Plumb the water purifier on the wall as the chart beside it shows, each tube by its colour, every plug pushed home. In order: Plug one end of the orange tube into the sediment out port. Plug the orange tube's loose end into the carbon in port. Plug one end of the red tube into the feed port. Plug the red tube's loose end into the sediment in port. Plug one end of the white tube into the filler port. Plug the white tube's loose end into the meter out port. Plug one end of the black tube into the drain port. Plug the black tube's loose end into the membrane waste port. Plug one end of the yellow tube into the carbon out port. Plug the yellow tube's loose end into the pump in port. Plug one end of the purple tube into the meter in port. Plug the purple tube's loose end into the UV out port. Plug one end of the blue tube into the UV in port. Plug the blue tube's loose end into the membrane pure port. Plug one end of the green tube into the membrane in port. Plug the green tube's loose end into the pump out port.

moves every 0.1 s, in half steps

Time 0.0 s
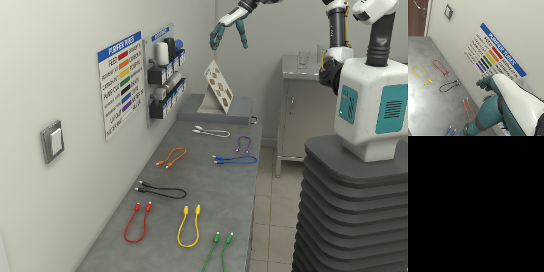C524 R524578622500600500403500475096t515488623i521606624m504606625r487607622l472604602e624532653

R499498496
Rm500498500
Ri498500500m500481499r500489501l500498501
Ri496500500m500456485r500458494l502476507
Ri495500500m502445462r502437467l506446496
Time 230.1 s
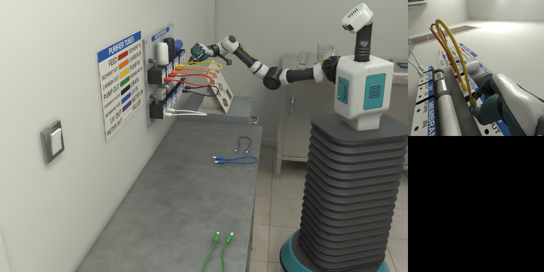C524 R483624756421550464486429431001t515536623i516560624m506545563r490542556l478541551e593650776

R504496499502500500500
hold
hold
R503496497
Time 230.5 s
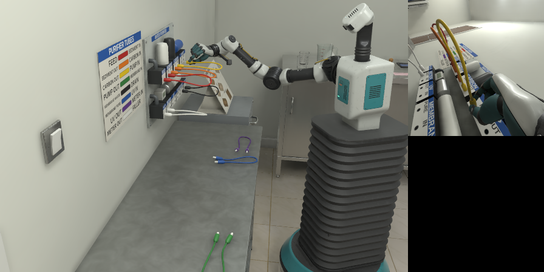C524 R483624757421550464487429431001t515536623i516560624m506545563r490542556l478541551e593650776

hold
hold
R505494497
R505494497
hold
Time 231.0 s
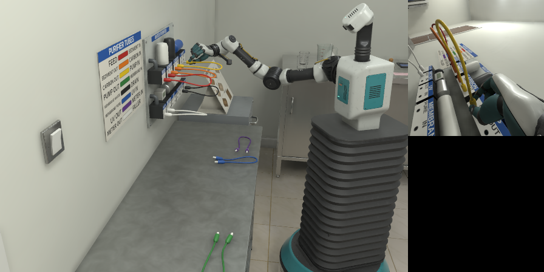C524 R484624756421550465486429431001t515536623i516560624m506545563r490542556l478541551e593650776

hold
Rt507533483r500501500
hold
R500496500
R495496505
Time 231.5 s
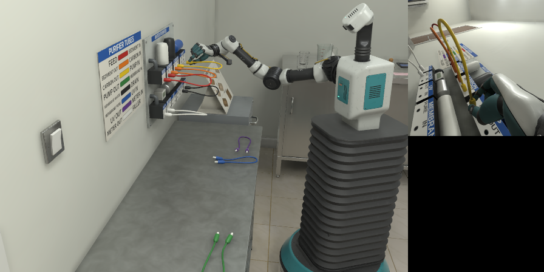C524 R483624757421550465486429431001t518536623i516559624m506545563r490543556l478541551e593650776

R491496504
R492494500
R492496498t502533483
R494494499
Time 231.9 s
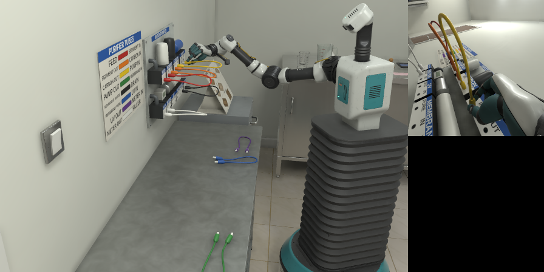C524 R481624757421550464487429431001t519536623i516559624m506545563r490543556l478541551e590648774

R496496499
R496496499501502502500
R496498499501504504500
R494500499501506504500
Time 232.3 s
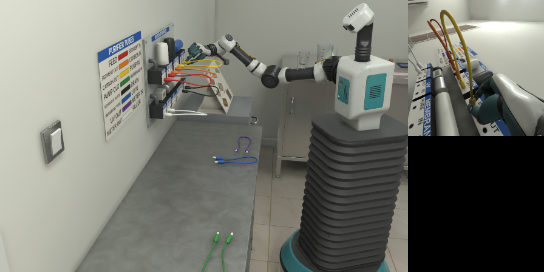C524 R480624757420549465487429430001t520536623i516559624m506545563r490543556l478541551e590648773

Rt500533483
R494502500
R494502500
Rt498532483i507467482
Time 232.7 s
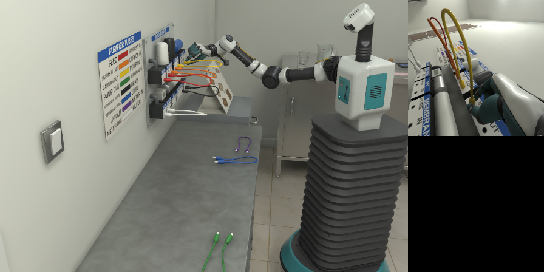C524 R480624757419548466487429430001t521536623i516559624m506545563r490543556l478541551e590648773

hold
hold
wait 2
Rt497532483i507467481
R496500499
